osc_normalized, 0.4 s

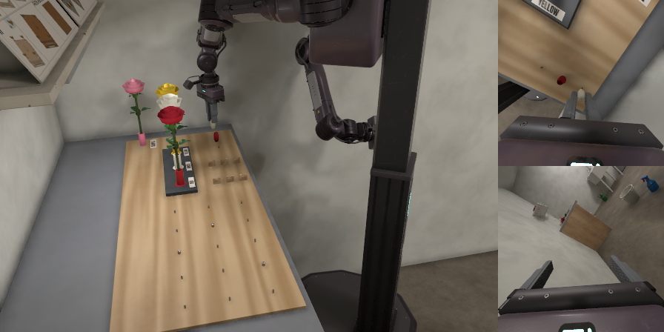R -102 -292 883, -82 -54 -18, -21 58 -79, 110. L 523 -57 958, 0 -1 -100, 86 -51 1, 15. Base. Camera -217 1272 1552, 37 -81 -46, -92 -40 -4

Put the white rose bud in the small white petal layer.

[-0.001, 0.002, 0.000, 0.000, 0.000, 0.000, -1.00, -0.012, 0.280, 0.465, 0.004, 0.002, 0.000, 0.75, 0.000, 0.000, 0.000]
